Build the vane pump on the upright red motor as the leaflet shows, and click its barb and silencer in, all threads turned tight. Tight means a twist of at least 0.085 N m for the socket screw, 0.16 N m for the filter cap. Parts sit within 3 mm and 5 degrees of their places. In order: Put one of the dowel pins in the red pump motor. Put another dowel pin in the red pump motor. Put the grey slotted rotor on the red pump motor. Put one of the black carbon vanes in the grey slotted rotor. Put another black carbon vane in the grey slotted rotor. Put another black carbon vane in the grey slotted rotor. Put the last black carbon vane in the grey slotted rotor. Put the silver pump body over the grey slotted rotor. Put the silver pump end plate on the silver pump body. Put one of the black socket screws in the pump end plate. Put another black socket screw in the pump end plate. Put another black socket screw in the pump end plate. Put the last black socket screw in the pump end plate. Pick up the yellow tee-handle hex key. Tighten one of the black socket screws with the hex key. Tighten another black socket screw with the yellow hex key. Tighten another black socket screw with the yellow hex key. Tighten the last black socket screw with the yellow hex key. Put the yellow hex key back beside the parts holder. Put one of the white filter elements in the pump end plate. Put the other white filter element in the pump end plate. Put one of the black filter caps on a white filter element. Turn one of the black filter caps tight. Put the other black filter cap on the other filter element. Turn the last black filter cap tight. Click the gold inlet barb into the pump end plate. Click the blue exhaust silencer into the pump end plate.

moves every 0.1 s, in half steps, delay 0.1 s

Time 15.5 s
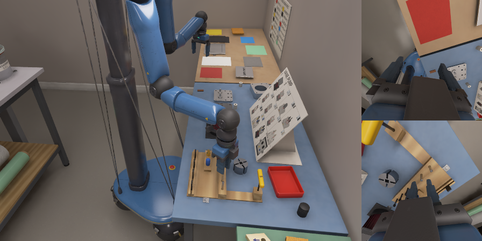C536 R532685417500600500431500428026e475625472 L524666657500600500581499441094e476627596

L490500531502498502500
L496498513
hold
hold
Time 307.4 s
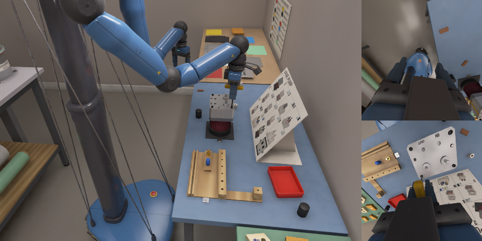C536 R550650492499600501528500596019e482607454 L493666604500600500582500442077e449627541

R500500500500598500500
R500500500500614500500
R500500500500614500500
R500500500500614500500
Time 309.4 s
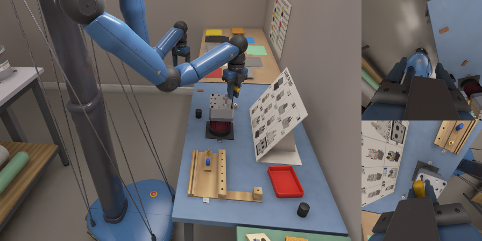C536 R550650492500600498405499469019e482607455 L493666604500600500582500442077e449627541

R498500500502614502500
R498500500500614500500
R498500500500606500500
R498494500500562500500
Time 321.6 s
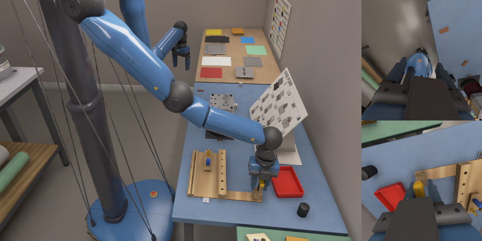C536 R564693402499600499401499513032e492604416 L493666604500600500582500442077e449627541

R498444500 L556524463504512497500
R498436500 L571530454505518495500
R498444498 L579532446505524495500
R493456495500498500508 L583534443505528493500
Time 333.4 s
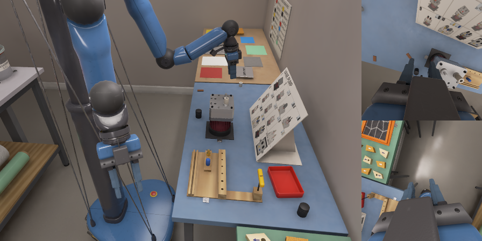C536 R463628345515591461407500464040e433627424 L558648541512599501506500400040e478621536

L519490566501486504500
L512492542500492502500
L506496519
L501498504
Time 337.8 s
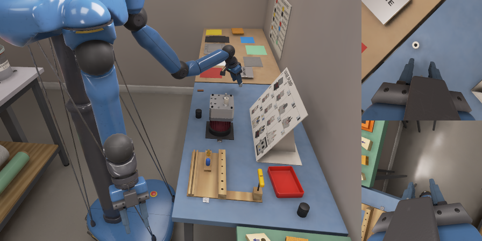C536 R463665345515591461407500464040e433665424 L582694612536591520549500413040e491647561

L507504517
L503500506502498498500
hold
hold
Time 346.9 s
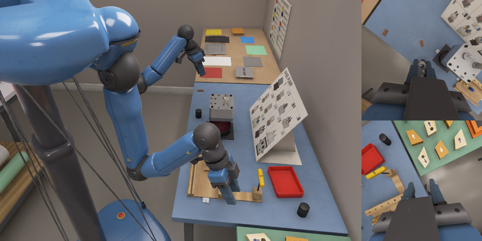C536 R534668372538591483460500408040e457667405 L520648547534593514538500408020e443644515

hold
L510502488500502500500
L523504473500504498500
L536506456502508498500
L548506442501512496500
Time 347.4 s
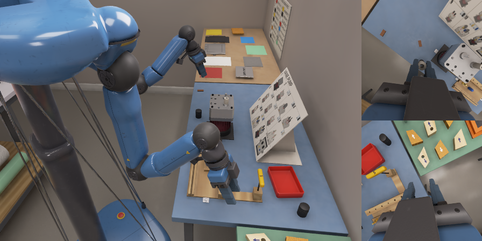C536 R534668372538591483460500408040e457667405 L522649544535593514537500407020e443643513

L554504433501516496500
L557502428503518493500
L559504427503518493500
L555504428501518494500
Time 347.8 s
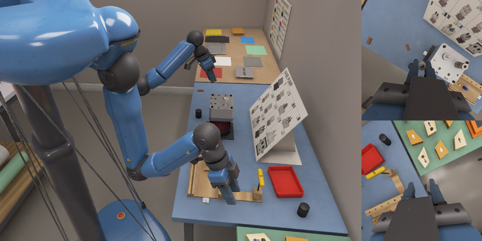C536 R534668372538591483460500408040e457667405 L534650529539591511526501403020e447641507

L549504438499514494500
L539508450499510496500
L524508467500506498500
L511510484
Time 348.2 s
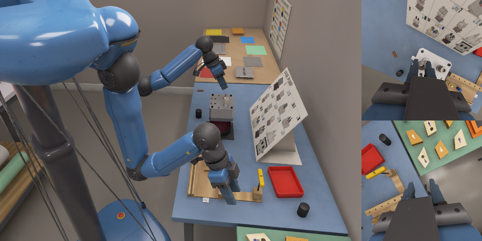C536 R534668372538591483460500408040e457667405 L545651515543590507515500401020e451638501

L505508493
hold
hold
hold
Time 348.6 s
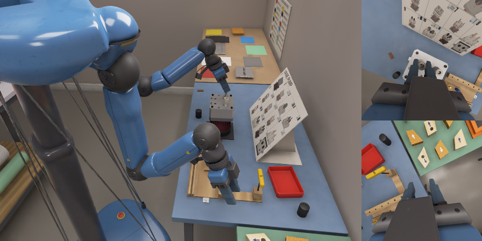C536 R534668372538591483460500408040e457667405 L547653513543590506514500401020e452638500

L500504500500502500500
L500506500
hold
hold
L498500500
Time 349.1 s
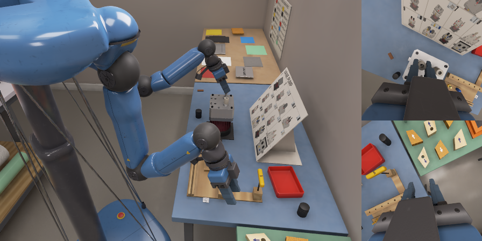C536 R534668372538591483460500408040e457667405 L547654513543590506514500401020e452638500

hold
L500500500
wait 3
L500502498
L500504498
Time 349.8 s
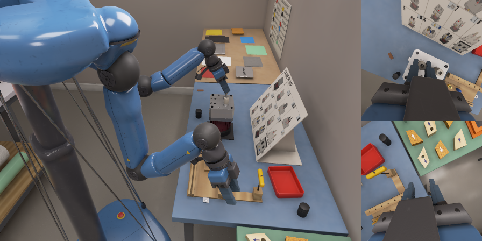C536 R534668372538591483460500408040e457667405 L547654513544590506514500401020e451639500

L500506500
L500508500
L500508500
L500506500
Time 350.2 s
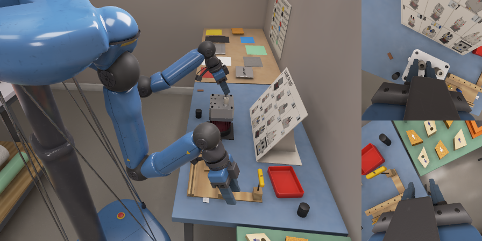C536 R534668372538591484460500408040e457667405 L547656513543590506514500401020e451639500

L500504500
hold
hold
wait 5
L500510500
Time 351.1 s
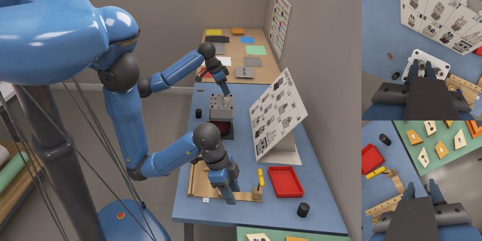C536 R534668372538591483460500408040e457667405 L547657513543590506514500401020e451639500

L500520500
L500518500
L500510500
hold
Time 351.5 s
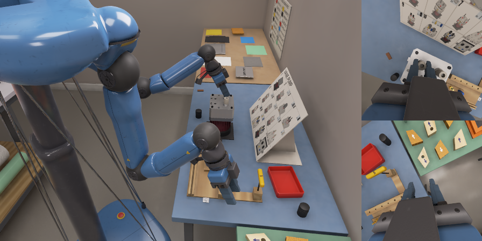C536 R534668372538591484460500408040e457667405 L547660513543590506514500401020e450640500

hold
L500502500500500500513
hold
hold
hold
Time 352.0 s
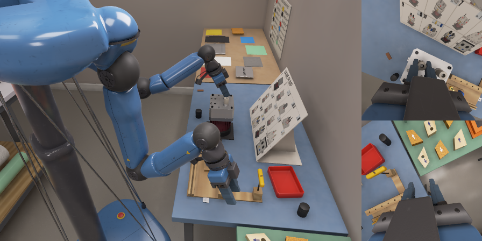C536 R534668372538591484460500408040e457667405 L547660513544590506514500401028e450641500

hold
hold
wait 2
L500480500
L500462500
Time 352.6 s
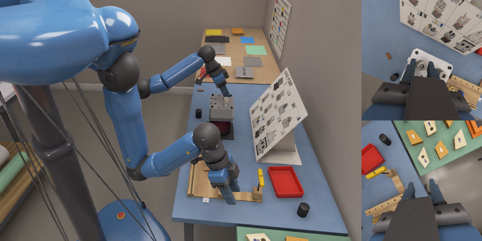C536 R534668372538591483460500408040e457667405 L547660513543590506514500401033e450641500

L496460501
L491468504500498500521
L470482514499492504500
L448498524500488508500
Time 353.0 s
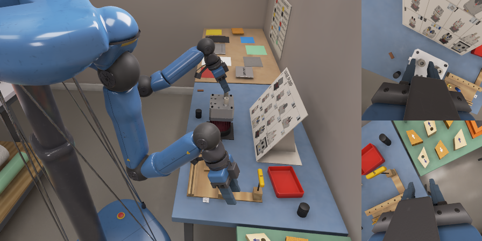C536 R534668372538591484460500408040e457667405 L545652514543590507515500401033e451639500

L427512534498480513500
L415524543495472517500
L416534549493466518500
L422544550493462516500
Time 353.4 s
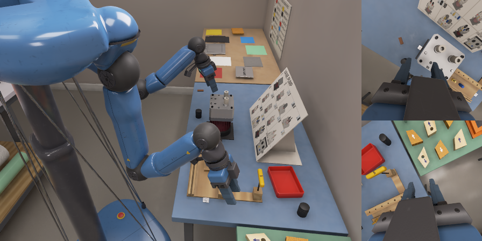C536 R534668372538591484460500408040e457667405 L529655522532594511532500405054e446644502

L433558552491462516500
L446570549487462517500
L466582543484462523500
L484588534485466527500
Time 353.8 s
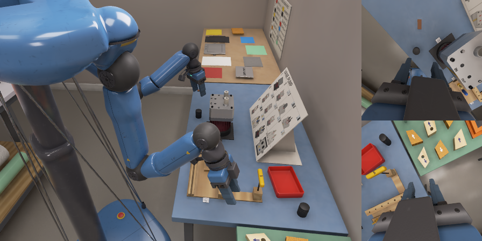C536 R534668372538591484460500408040e457667405 L515669533517598510559498419054e438649506

L501588524486470521500
L511580514488476512500
L509560506493484505500
L502536502496492503500
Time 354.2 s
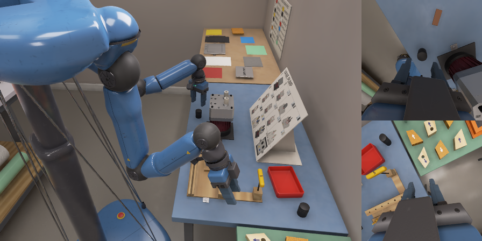C536 R534668372538591483460500408040e457667405 L516688538501600501574500433054e441646511

L500518498
hold
L500500500
hold
L500500500
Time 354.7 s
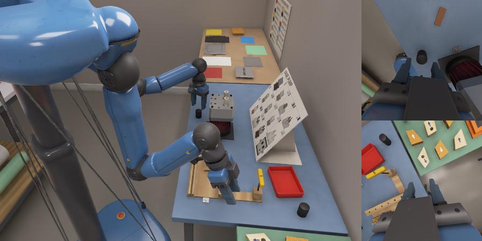C536 R534668372538591484460500408040e457667405 L516692538500600500576500435054e441645511

hold
L500502500
L500510500
L500522500500498500500
L500534500
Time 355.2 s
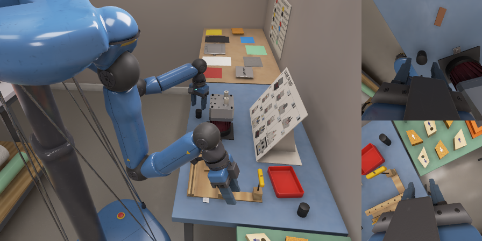C536 R534668372538591484460500408040e457667405 L516693538500600500576500435054e441646511

L500542500
L500538500
L500528500
L500514498
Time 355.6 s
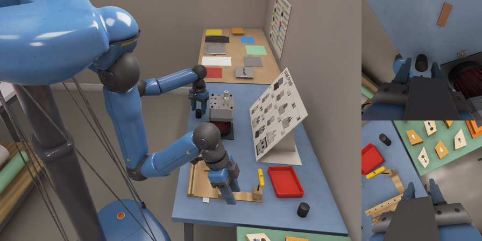C536 R534668372538591483460500408040e457667405 L516701538500600500576500435054e441646511

hold
hold
L500498500500500500460
L500498500500500500460
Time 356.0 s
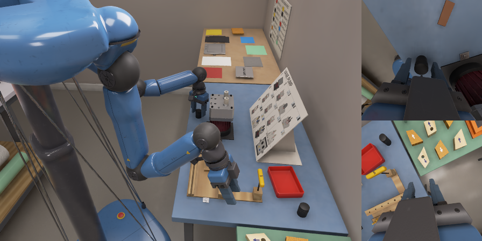C536 R534668372538591483460500408040e457667405 L516703537500600500576500435054e441646511

L500498500500500500460
L498500500500500500460
L498500500500500500467
hold
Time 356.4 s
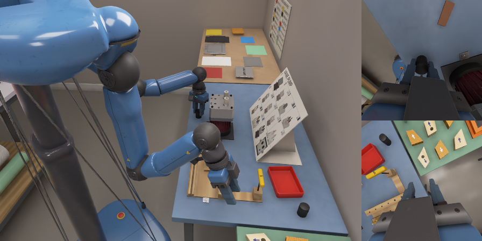C536 R534668372538591483460500408040e457667405 L516703538500600500576500435032e441646511

L500500500
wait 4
L500484502
L503468504500494500500
L509452515500480500500
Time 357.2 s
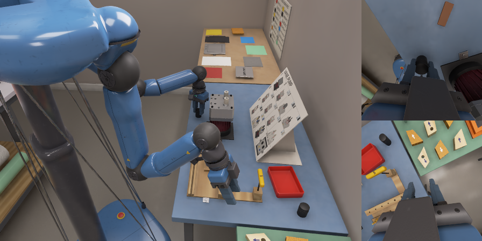C536 R534668372538591483460500408040e457667405 L516701538500600500577500436031e441646511

L515438524500464500500
L525422524500444500500
L534410516500426500500
L541406502500412500500
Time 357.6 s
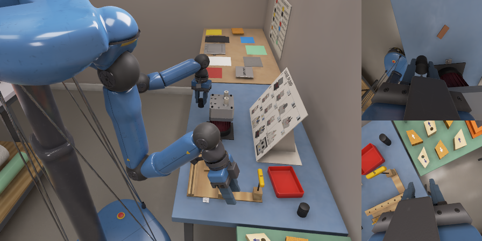C536 R534668372538591483460500408040e457667405 L520686542500600500594500466031e445641514

L544408487500404502500
L547412471500398502500
L547416458500396500500
L547422446500396498500
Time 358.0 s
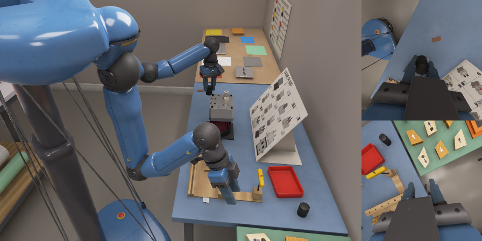C536 R534668372538591483460500408040e457667405 L531666538499600500592501539031e456629515

L546428440500398500500
L544438432500406500500
L543446427500416500500
L537462430500434500500
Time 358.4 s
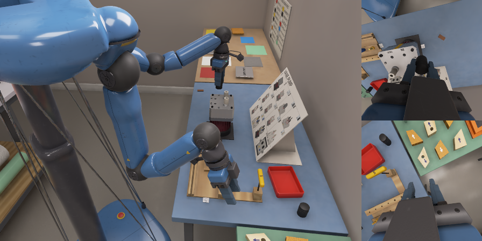C536 R534668372538591483460500408040e457667405 L541651524500600500541500591031e465617509

L531478441500454498500
L519498464500472498500
L507510484500486500500
L501512496
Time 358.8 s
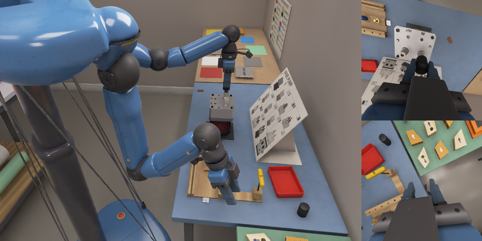C536 R534668372538591484460500408040e457667405 L547647513500600500511500599031e470609503

L500506500
hold
hold
hold
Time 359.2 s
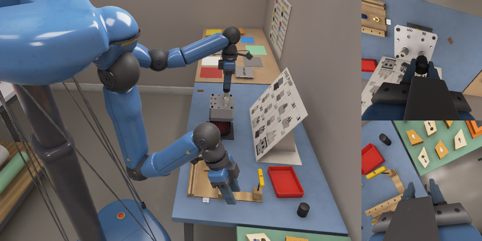C536 R534668372538591483460500408040e457667405 L547648513500600500510500600031e470609503

L498502500500498500500
L496506501
L498510500
L500510500
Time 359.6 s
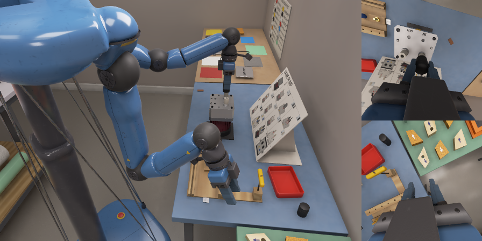C536 R534668372538591483460500408040e457667405 L546650513500600500509500600031e470610503

L500508500
L500508500502500498500
hold
L500502498500500500500
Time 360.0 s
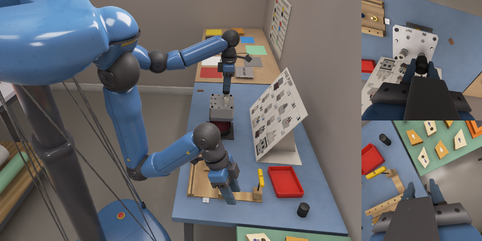C536 R534668372538591483460500408040e457667405 L546652513500600501509499600031e469611502

hold
hold
L498508500
L498516500
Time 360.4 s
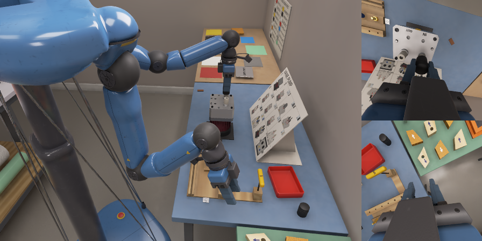C536 R534668372538591483460500408040e457667405 L546652513500600500509500600031e469611502

L500520500
L500518500
L500514500
L500510500
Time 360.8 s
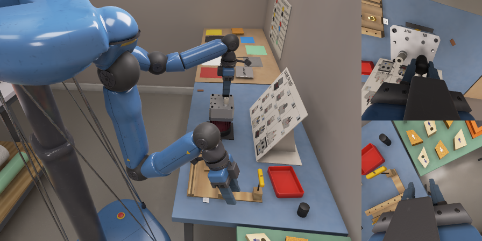C536 R534668372538591483460500408040e457667405 L546656513500600500509500600031e468613502

L500508500
L498506500
hold
hold
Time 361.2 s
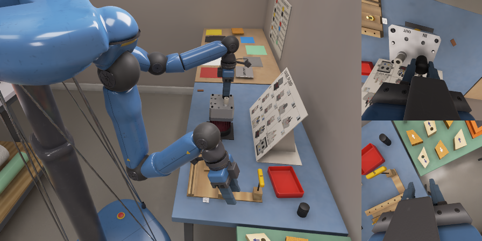C536 R534668372538591483460500408040e457667405 L546658513500600500509500600031e468613502

L500502500500550500500
L500502500500600500500
L500502500500616500500
L500502500500616500500
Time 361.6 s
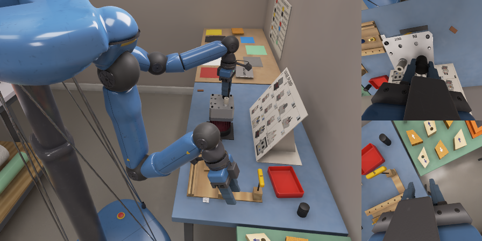C536 R534668372538591484460500408040e457667405 L546658513500600500554500584031e468613502

L500502500500616500500
L500502500500618500500
L500502500500618500500
L500502500500616500500
